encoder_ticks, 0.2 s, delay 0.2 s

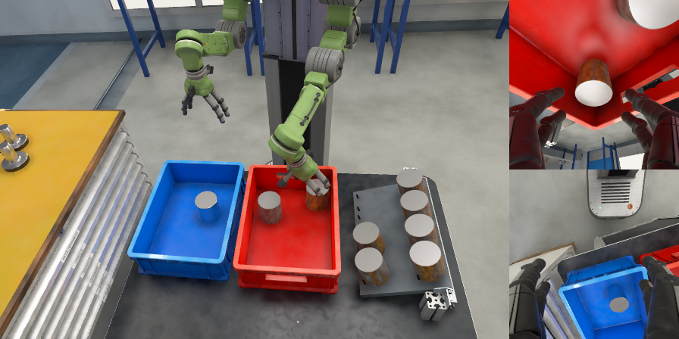R joints -4 -58 91 86 105 165 18, 344 -181 1007, 0 0 -100, 0 100 0, 126, tips 18 -74 147, 18 74 147, -18 74 147, -18 -74 147. L joints -2 -14 85 17 118 137 -169, 431 227 890, -33 18 -93, -48 -88 0, 81, tips 18 49 147, 18 -48 147, -18 -49 147, -18 49 147. Torso joints 770. Base. Camera 1189 454 1798, -60 -34 -73, -40 91 -10
2006,1383,3084,3023,3240,3925,2258,126,18,-74,147,18,74,147,-18,74,147,-18,-74,147,2023,1886,3016,2241,3393,3604,123,81,18,49,147,18,-48,147,-18,-49,147,-18,49,147,770,0,0,2048

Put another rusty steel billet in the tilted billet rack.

2006,1383,3084,3024,3240,3925,2257,126,18,-74,147,18,74,147,-18,74,147,-18,-74,147,2030,1895,2915,2285,3450,3523,180,81,18,49,147,18,-49,147,-18,-49,147,-18,49,147,770,0,0,2048
